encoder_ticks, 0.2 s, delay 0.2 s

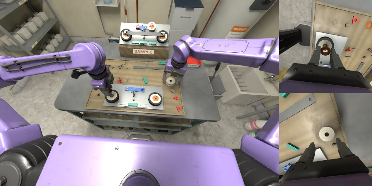R joints 124 37 53 106 90 83 46, 483 -154 68, -1 0 -100, -24 -97 0, 70. L joints 115 61 77 134 -41 -108 15, 359 179 115, 0 0 -100, 100 0 0, 33. Torso joints 727. Base. Head 4 61. Camera 116 3 545, 48 4 -88, 7 -100 0
3453,2467,2649,3250,3067,2989,2570,70,3353,2744,2926,3570,1581,824,2221,33,727,0,0,2048,2094,2743

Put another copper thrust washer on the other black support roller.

3431,2467,2635,3211,3057,2972,2556,70,3352,2733,2927,3566,1579,834,2223,30,727,0,0,2048,2094,2742
